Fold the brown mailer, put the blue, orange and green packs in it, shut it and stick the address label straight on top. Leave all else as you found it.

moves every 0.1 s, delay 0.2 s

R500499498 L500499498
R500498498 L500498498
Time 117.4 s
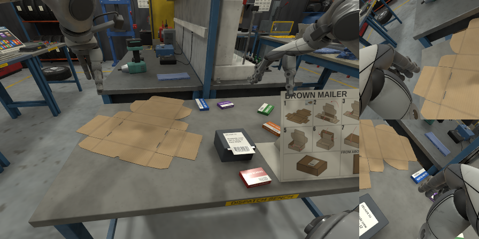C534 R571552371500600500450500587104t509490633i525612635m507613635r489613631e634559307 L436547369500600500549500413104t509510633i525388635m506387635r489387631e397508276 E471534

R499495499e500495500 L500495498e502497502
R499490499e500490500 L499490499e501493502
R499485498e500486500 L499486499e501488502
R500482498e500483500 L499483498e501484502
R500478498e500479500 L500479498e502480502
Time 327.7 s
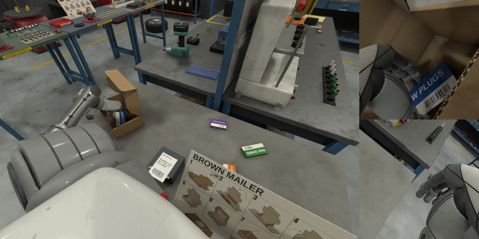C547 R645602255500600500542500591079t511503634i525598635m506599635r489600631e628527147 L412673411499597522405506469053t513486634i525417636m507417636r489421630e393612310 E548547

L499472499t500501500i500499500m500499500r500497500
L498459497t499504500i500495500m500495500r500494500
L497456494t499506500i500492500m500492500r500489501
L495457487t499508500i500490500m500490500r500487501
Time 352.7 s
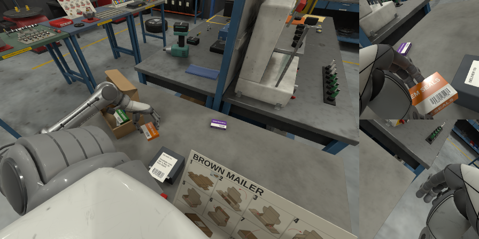C547 R645602255500600500542500591079t511503634i525598635m506599635r489600631e628527147 L461641363517596476407508465050t513484634i525415635m506419635r489422631e384607298 E548547

L449502511500491500500t500470493
L451503519500492500500t500470493e497496495
L452503527500493501500t500470493e500497506
L454504532499493501500t500470493e500495515
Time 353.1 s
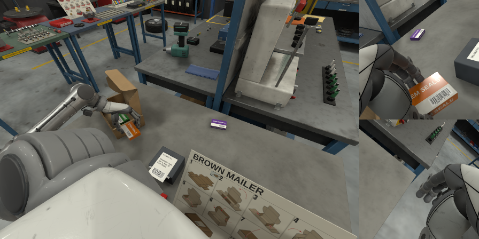C547 R645602255500600500542500591079t511503634i525598635m506599635r489600631e628527147 L440642366520595478412507453050t513484634i525415635m506419635r489422631e379603286 E548547

L458504535500494501500t500470493
L462504536500495501500t500470493
L469504537500496501500t500470493
L476505539500497501500t500470493
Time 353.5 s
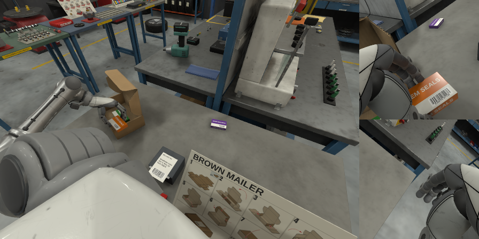C547 R646602255500600500542500591079t511503634i525598635m506599635r489600631e628527147 L421644378522595479417507445050t513484634i525415635m506419635r489422631e379602290 E548547

L483505540t500470493r500503499
L486505540t500470493
L488505540501500501500t500470493
L489505538t500470493r500502500
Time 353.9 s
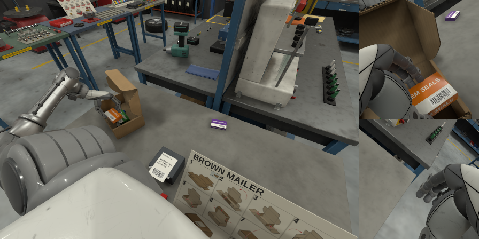C547 R646602255500600500542500591079t511503634i525598635m506599635r489600631e628527147 L412646394523595479419507442050t513484634i525415635m506419635r489422631e382600304 E548547

L493502524t500470493
L498500509t500470493
Lt500471493r500503499
Lt500471493
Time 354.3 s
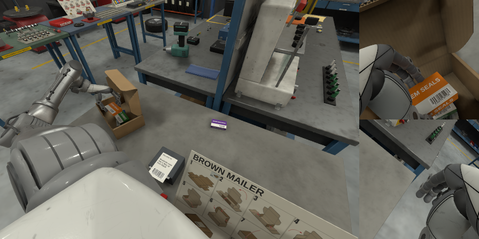C548 R645602255500600500542500591079t511503634i525598635m506599635r489600631e628527146 L408648406523595479419507442050t513484634i525415636m506419635r489422631e388597319 E548547

Lt500471493
Lt500470493
L501499499t499470493r500502500
L502499498t499470493
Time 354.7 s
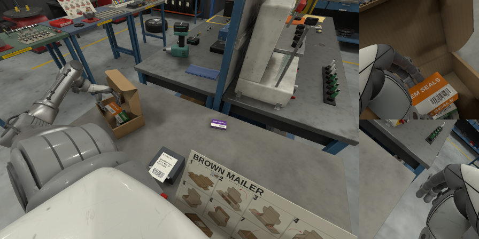C547 R645602255500600500542500591079t511503634i525598635m506599635r489600631e628527147 L408648407522595480419506442050t513484634i525415636m506419635r489422631e388597320 E548547

Lt499470493
Lt499470493
Lt499471493r500503499
Lt499471493
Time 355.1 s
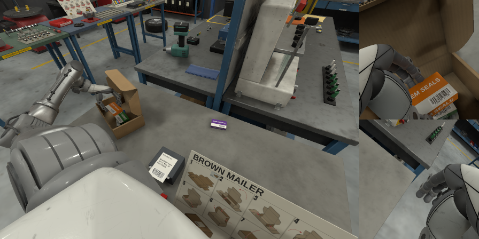C547 R645602255500600500542500591079t511503634i525598635m506599635r489600631e628527146 L408648407522595480419506442050t513484634i525415636m506419635r489422631e388597319 E548547

L502501504t499471493
L507507513t499470493
L509515517t499470493r500502500
L506523512t499470493
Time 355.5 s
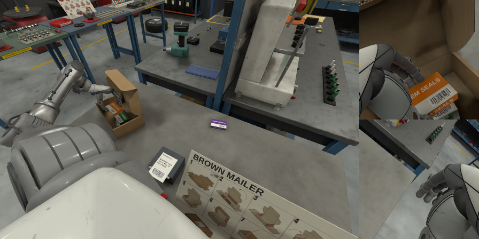C547 R645602255500600500542500591079t511503634i525598635m506599635r489600631e628527147 L409649408522595480419506442050t513484634i525416636m506419635r489422631e388597320 E548547

L502526505t499470493
L499525500t499470493
L499520498t499470493r500503499
L499514498t499470493
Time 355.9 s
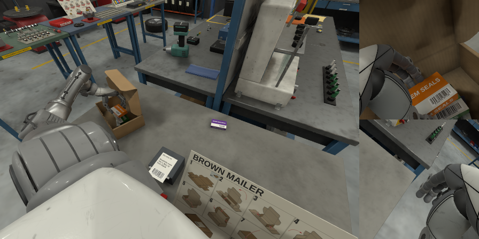C547 R645602255500600500542500591079t511503634i525598635m506599635r489600631e628527146 L411659412522595479419506442050t513484634i525415636m506419635r489422631e394600327 E548547

L500508498t499470493
Lt499470493r500502500
L500500499t499470493
Lt499470493
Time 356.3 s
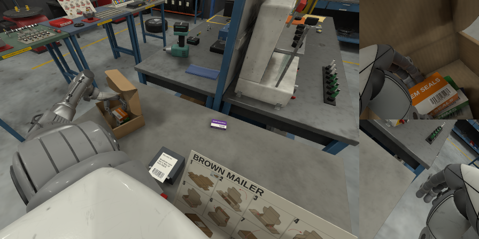C547 R645602255500600500542500591079t511503634i525598635m506599635r489600631e628527146 L411664412522595480419506442050t513484634i525415636m506419635r489422631e397602328 E548547

Lt498470493
Lt499485498i499508499m500506499r500501500
L500499499t500499500i500501500m500501500r500500499
L500498499t500501500i500499500m500499500r500499500
L500497498
L499488497t500499500i500499500m500499500r500498500
L497473495t500500499i500499500m500499500
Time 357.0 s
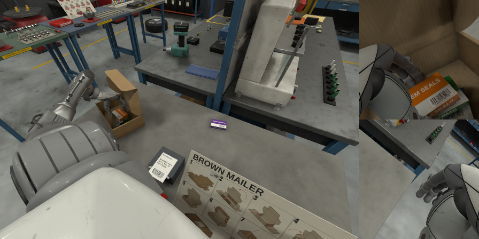C547 R645602255500600500542500591079t511503634i525598635m506599635r489600631e628527146 L411664413522595480419506442054t513487634i525414636m506418636r489421631e397602328 E548547

L495461487t499504500i500495500m500495500r500495500
L492458474t499507500i500492500m500489499r500489500
L495465462t499508500i500490500m500488499r500485500
L503477453t499508500i500490500m500489500r500485500e473498452
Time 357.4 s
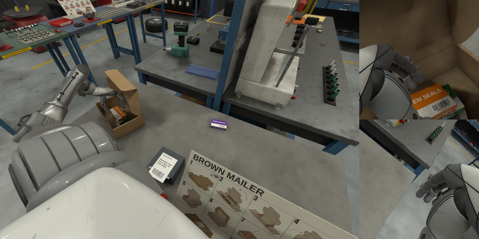C547 R645602255500600500542500591079t511503634i525598635m506599635r489600631e628527146 L409653409521596480419506442059t512488633i525411636m506414636r489417631e392600324 E548547

L513488450499501499500t499507500i500491500m500491500r500489500
L520493450499502499500i500495500
L525494454499506499500i500499500m500497500r500497500
L528493459499510499500
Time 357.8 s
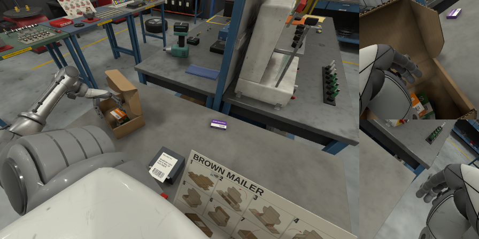C547 R645602255500600500542500591079t511503634i525598635m506599635r489600631e628527147 L412645392521596480419506442082t511498634i525399636m506400635r489400631e382599305 E548547

L530491465499514499500
L532490470499517499500
L534490473499519499500
L536489475499519499500
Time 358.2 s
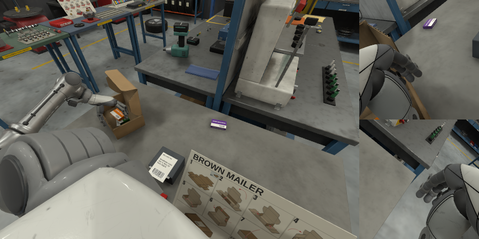C547 R645602255500600500542500591079t511503634i525598635m506599635r489600631e628527147 L423642376518596477411506455085t510499634i525399636m506398635r489398631e378600294 E548547

L537488477500518499500
L538487479500516499500
L540487483501514500500
L543486486501511500500
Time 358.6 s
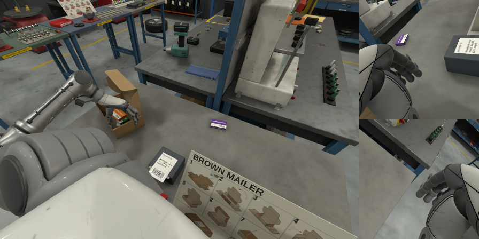C547 R645602255500600500542500591079t511503634i525598635m506599635r489600631e628527147 L438638366511596474402506479085t510499634i525399636m506399635r489398631e378599295 E548547

L546484491502508500500
L548482497503504500500
L550481501504501500500
L552480503505499500500
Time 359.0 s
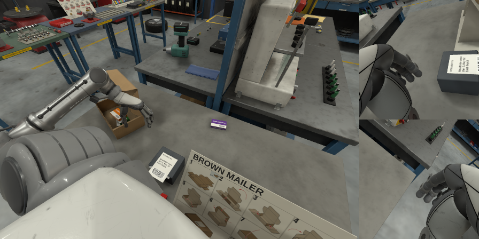C547 R645602255500600500542500591079t511503634i525598635m506599635r489600631e628527147 L455632362506597475400505493085t510499634i525399636m506399635r489398631e380598303 E548547

L553480504505498501500
L554479505505498501500
L554479505505498500500
L553479505505498500500
